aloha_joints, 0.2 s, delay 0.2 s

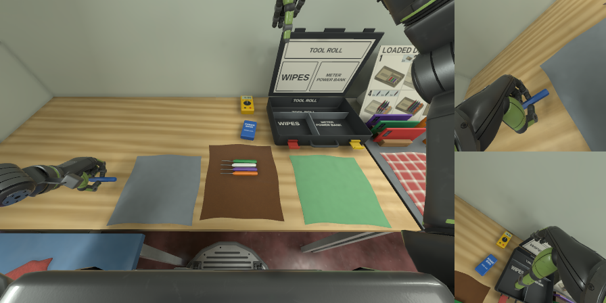R joints 109 23 -69 67 -111 96 -140, 599 -137 371, 0 0 -100, 100 0 0, 96, tips 15 -12 123, 21 106 124, 4 106 125, -13 107 122, -28 104 102. L joints 71 106 -92 131 55 -39 43, 341 411 32, 2 -1 -100, -100 -1 -2, 4, tips 18 -33 105, 18 -59 108, 7 -44 64, -10 -42 58, -22 -41 52. Torso joints 342. Base. Head 0 52. Camera 96 2 504, 61 0 -79, 0 -100 0
[1.243, 1.853, -1.608, 2.285, 0.952, -0.682, 0.746, 0.04, 0.018, -0.033, 0.105, 0.018, -0.059, 0.108, 0.007, -0.044, 0.064, -0.010, -0.042, 0.058, -0.022, -0.041, 0.052, 1.905, 0.403, -1.196, 1.174, -1.932, 1.682, -2.445, 1.00, 0.015, -0.012, 0.123, 0.021, 0.106, 0.124, 0.004, 0.106, 0.125, -0.013, 0.107, 0.122, -0.028, 0.104, 0.102, 0.342, 0.000, 0.000, 0.000, 0.002, 0.909]

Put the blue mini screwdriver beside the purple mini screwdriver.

[1.265, 1.723, -1.577, 2.323, 0.869, -0.817, 0.906, 0.01, 0.017, -0.034, 0.104, 0.019, -0.056, 0.107, 0.007, -0.044, 0.065, -0.010, -0.042, 0.058, -0.021, -0.040, 0.053, 1.905, 0.403, -1.196, 1.175, -1.932, 1.681, -2.445, 1.00, 0.015, -0.012, 0.123, 0.021, 0.106, 0.124, 0.004, 0.106, 0.125, -0.013, 0.107, 0.122, -0.028, 0.104, 0.102, 0.342, 0.000, 0.000, 0.000, 0.002, 0.909]
